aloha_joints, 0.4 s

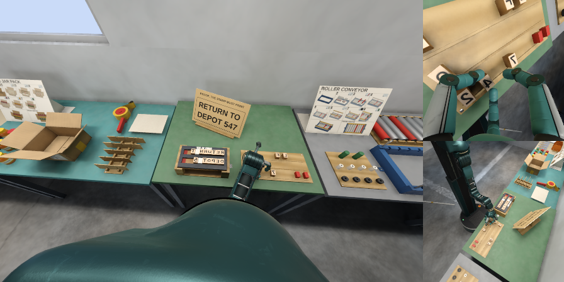R joints 11 7 116 6 -88 116, 472 -140 867, 13 -53 -84, -73 -62 28, 40, tips 0 -28 152, 25 14 152, -25 14 152. Torso joints 668. Base. Camera 101 20 1554, 57 16 -81, 27 -96 0
[0.192, 0.122, 2.016, 0.099, -1.536, 2.024, 0.27, 0.000, -0.028, 0.152, 0.025, 0.014, 0.152, -0.025, 0.014, 0.152, 0.668, 0.000, 0.000, 0.000]

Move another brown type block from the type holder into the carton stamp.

[0.194, 0.116, 2.008, 0.101, -1.520, 2.020, 0.23, 0.000, -0.024, 0.152, 0.021, 0.012, 0.152, -0.021, 0.011, 0.152, 0.668, 0.000, 0.000, 0.000]
